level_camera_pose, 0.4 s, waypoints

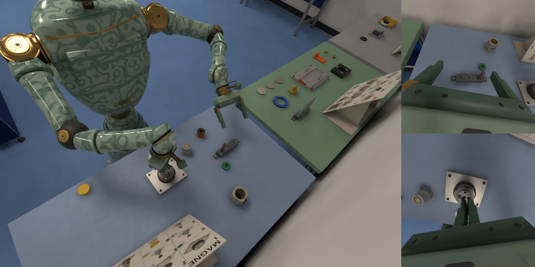R -62 733 340, 0 100 0, -43 0 -90, 4. L 224 695 557, 42 57 -71, -86 0 -51, 110. Base. Camera 855, 9 82 56, 99 -10 0
R484683335500600500457500410004 L556674389542557429414500449110 B500500500

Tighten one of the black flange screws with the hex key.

R483683334500600500403501476000
